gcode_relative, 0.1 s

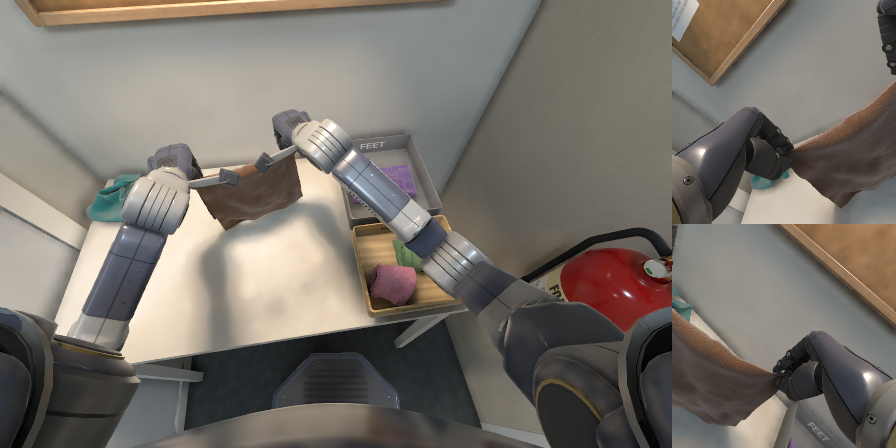R 608 122 1050, 36 21 -91, 79 44 42, 0, tips 16 35 124, 23 49 125, 3 49 125, -13 47 122, -28 49 109. L 512 309 1053, 40 15 -91, -84 -33 -43, 1, tips 15 -31 124, 20 -48 125, 4 -46 125, -13 -47 122, -28 -49 110. Base. Head 0 58. Camera 103 1 1508, 53 0 -85, 0 -100 0

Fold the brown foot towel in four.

T2 G91 G1 X0.0 Y0.0 Z0.0 A0.0 B0.0 C0.0 S0.0
